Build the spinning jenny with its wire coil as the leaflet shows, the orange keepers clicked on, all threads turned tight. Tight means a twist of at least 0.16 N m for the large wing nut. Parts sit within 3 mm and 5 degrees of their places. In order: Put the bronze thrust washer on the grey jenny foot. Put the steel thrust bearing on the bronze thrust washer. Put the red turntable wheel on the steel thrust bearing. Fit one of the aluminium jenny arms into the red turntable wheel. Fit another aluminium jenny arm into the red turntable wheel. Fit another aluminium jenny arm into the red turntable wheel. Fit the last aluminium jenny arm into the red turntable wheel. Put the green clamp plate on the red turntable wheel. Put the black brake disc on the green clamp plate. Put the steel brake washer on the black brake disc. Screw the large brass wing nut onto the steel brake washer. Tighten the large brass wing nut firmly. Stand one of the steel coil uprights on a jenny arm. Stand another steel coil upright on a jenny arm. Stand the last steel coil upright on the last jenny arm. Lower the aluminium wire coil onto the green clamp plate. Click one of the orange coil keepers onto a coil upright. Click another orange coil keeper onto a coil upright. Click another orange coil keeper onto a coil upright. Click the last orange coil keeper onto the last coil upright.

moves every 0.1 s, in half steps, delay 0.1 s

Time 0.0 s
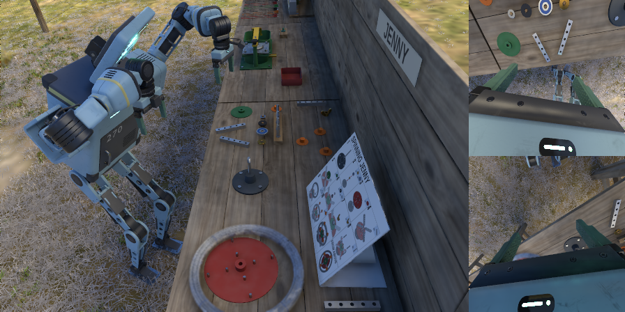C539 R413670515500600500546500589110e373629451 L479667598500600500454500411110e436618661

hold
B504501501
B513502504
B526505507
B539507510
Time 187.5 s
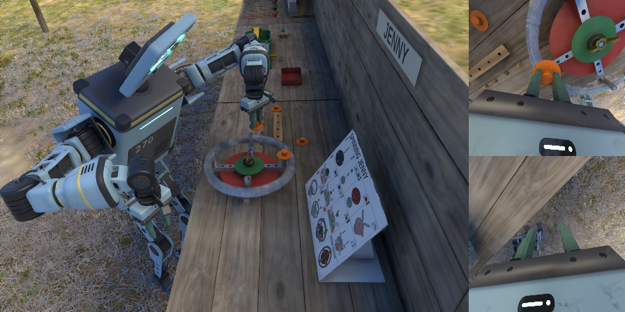C539 R429695413500600500441500419046e353650408 L507696539500600500423500436022e507643616

hold
L500500500
hold
L499500501
L486502503
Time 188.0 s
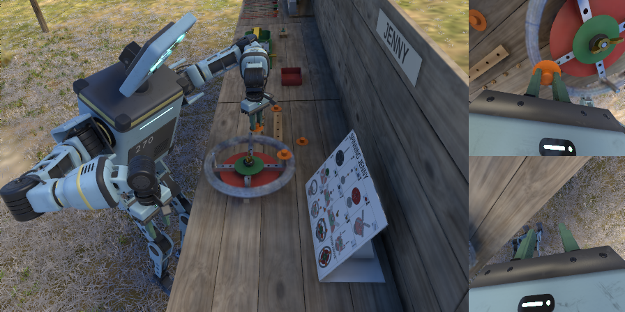C539 R429695413500600500441500419046e353650408 L507697539500600500423500436022e507645616

L475506507
L471512508
L472520510
L483524506
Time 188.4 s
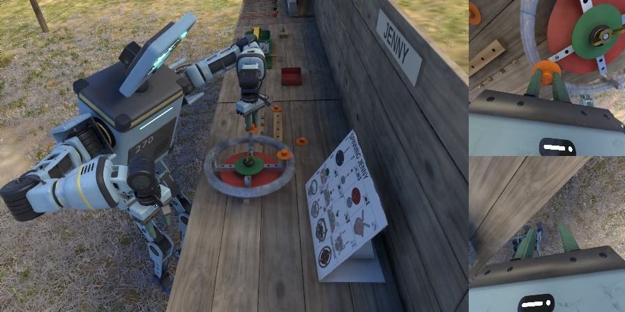C539 R429695413500600500441500419046e353650408 L502699540500600500423500436022e507645618

L494524500
L499522499
L500522500
L500520500
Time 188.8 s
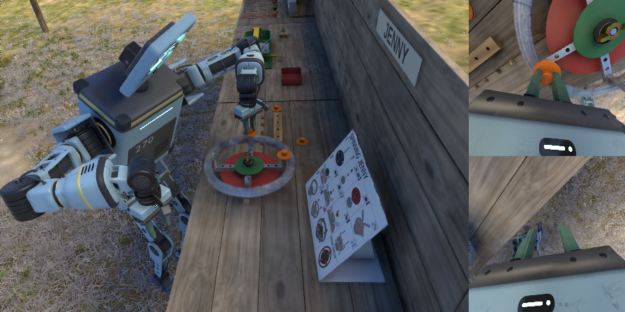C539 R429695413500600500441500419046e353650408 L501704541500600500423500436022e507647618

L500520500
L500518500e500498497
L500522500
L500520500
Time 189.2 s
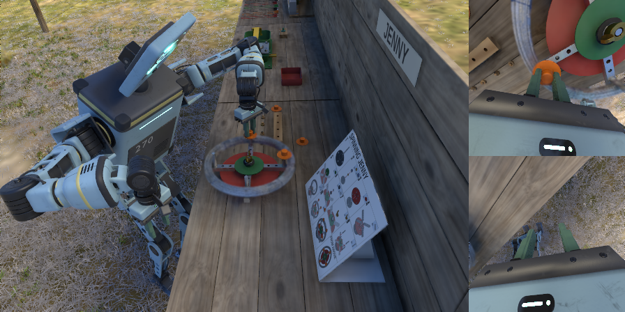C539 R429695413500600500441500419046e353649408 L501707541500600499423500436022e507648618

hold
L501510501
L501502501
L500496500
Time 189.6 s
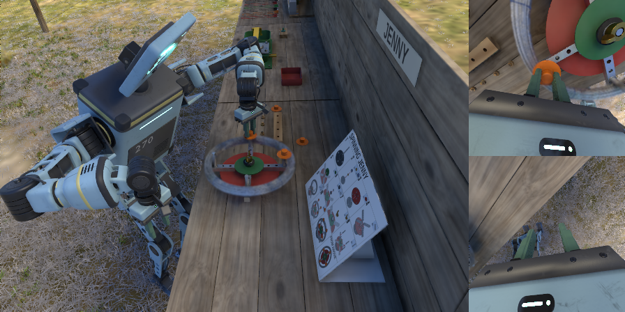C539 R429695413500600500441500419046e353650408 L501707541500600499423499436022e507648618

L500492500
hold
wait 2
L501498501501500499516
hold
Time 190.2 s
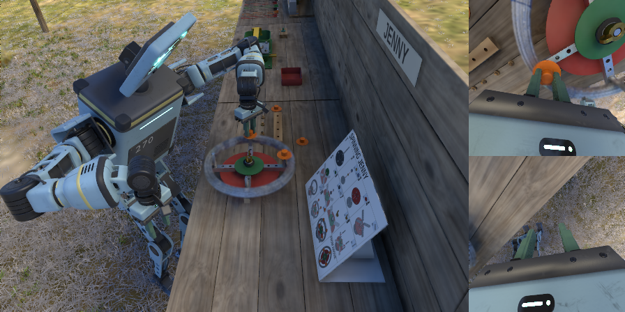C539 R429695413500600500441500419046e353650408 L501706540500600499423499436022e507647618

hold
hold
L499490499
L499474499
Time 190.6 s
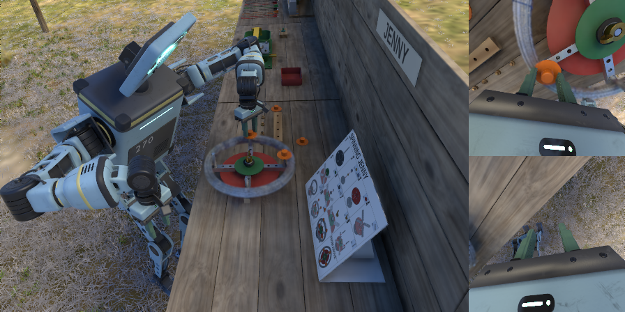C539 R429695413500600500441500419046e353650408 L501706541500600500423500436038e507647618

L509456505499500501500
L526444513
L552466526
L579516538
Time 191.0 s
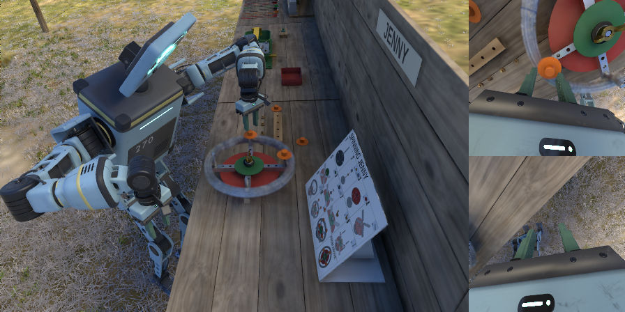C539 R429695413500600500441500419046e353650408 L503697542500600499423499436038e506645620

L597552546e493532534
L601562550501500499500e493530531
L601560550e497532521
L600560548e500530511
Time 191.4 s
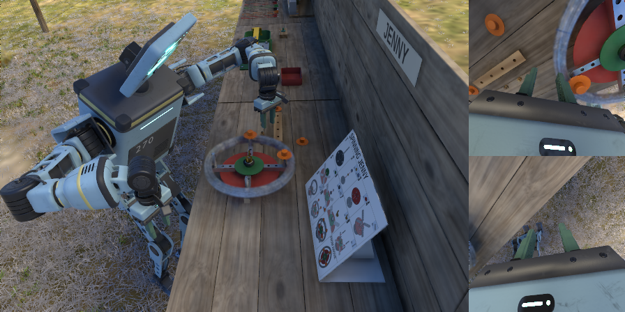C539 R429695413500600500441500419046e353650408 L523704551499600500423499436038e505651627

L600562548e502522504
L601562547
L595562544
L589566542
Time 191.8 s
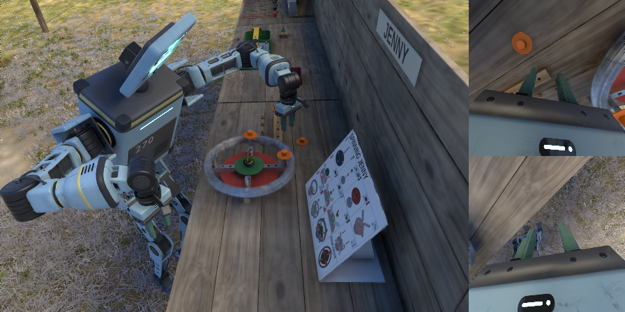C539 R429695413500600500441500419046e353650408 L545718562499600500423499436038e505657628

L568564533
L537554515
L513536504
hold
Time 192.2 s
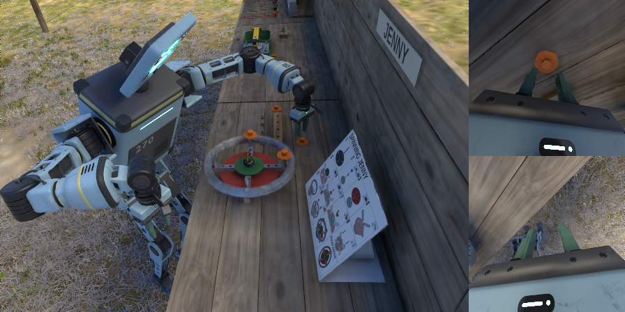C539 R429695413500600500441500419046e353650408 L559731569499600500423499437038e507662624

hold
L500500497
hold
L503508497
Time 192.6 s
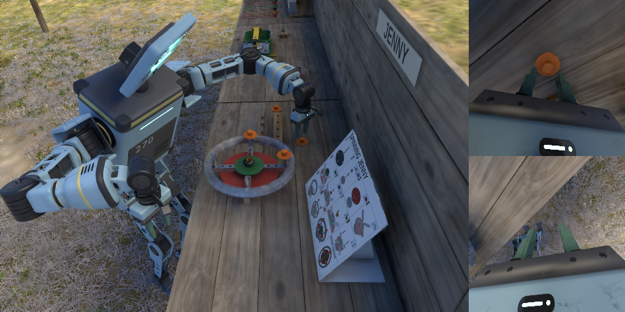C539 R429695413500600500441500419046e353650408 L559733569500600500423500437038e507663624

L504522496
L503532494e505506488
L503536497e504506490
L501528499e503506494
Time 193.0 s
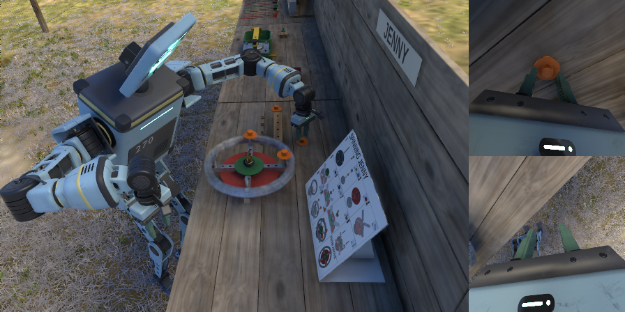C539 R429695413500600500441500419046e353650408 L560737568500600500423500437038e508664622

Le500504500
hold
hold
hold
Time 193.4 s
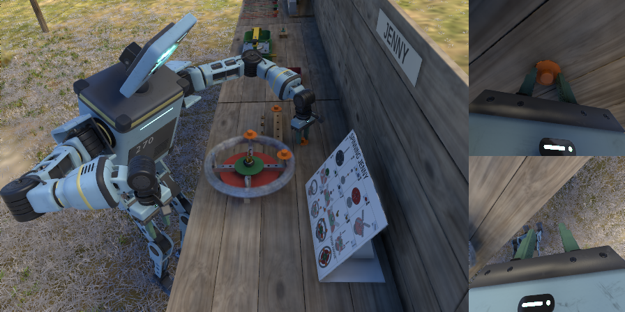C539 R429695413500600500441500419046e353650408 L560740568500600500423500437038e508664622

L500500500500500500462
L500500500
hold
hold
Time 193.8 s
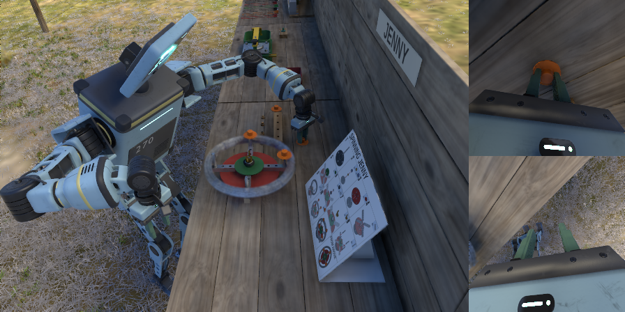C539 R429695413500600500441500419046e353650408 L560741568500600500423500437022e508664622

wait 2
L500490500
L500474500
L495446493
L489418482
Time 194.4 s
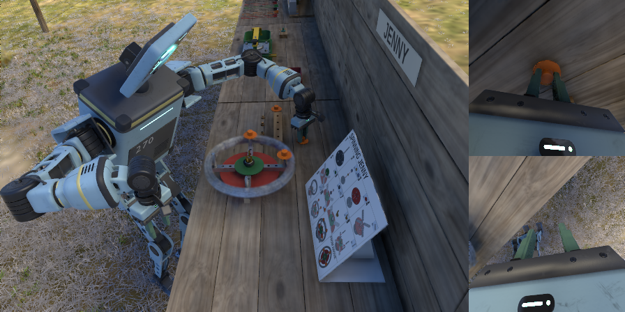C539 R429695413500600500441500419046e353650408 L560738568500600500423500437022e508664622

L477406466500498500500e500460494
L462412443501494501500
L452428423501494501500
L444448413500494500500
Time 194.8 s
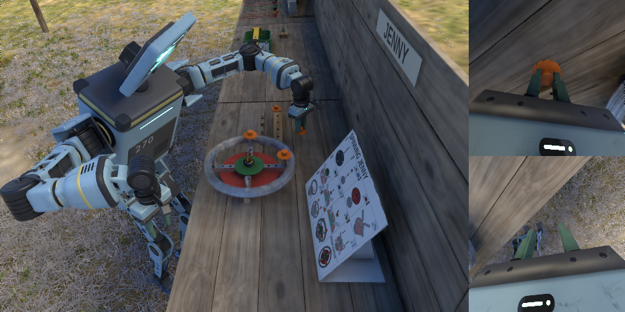C539 R429694413500600499441500419046e353649408 L555719560500600500424500435022e508656621

L440454406500492500500
L440458406500492500500e510468442
L440460406499492501500e507466439
L438460405499492501500e505468436
